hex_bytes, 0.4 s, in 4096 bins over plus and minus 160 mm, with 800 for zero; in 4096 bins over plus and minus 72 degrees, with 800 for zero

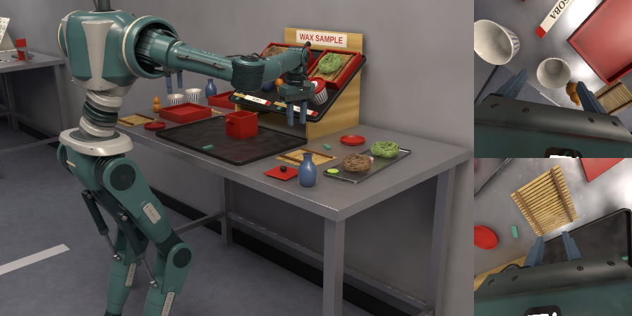R 177 487 1732, -1 100 0, -89 -1 -46, 36. L -294 512 2422, 0 100 0, -33 0 -94, 96. Base. Camera 606, -1 33 94, 100 3 0

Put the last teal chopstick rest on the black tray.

7C53A0A197FB80091BAC1800800800800800800209800800800
